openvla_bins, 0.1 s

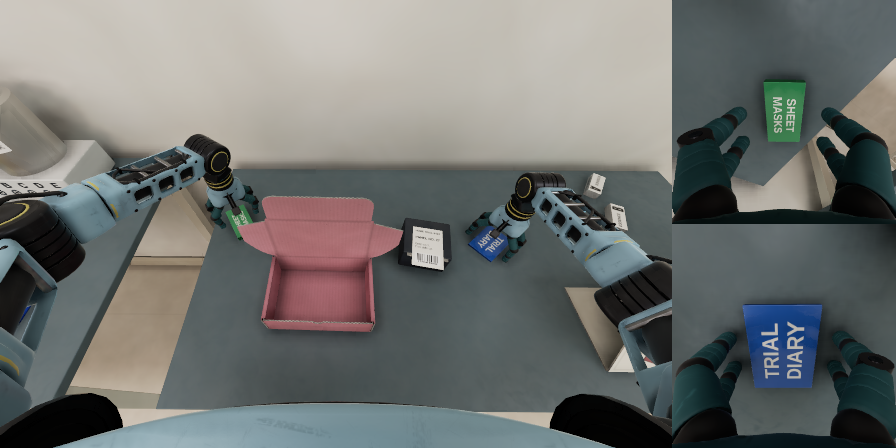R 442 48 761, 0 57 82, -64 -63 44, 100, tips 19 -57 131, 19 59 131, -19 59 131, -19 -58 131. L -276 -33 740, -5 50 87, -85 43 -30, 78, tips 19 47 132, 19 -47 132, -19 -48 132, -19 46 132. Base. Head 0 55. Camera 1464, 0 -57 -82

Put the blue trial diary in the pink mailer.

128 128 128 128 128 128 169 128 128 128 128 128 128 128 128 128 128 128 128 125 129 138 128 128 128 171 128 126 128 128 132 128 128 130 128 128 123 129 128 128 128 128 128
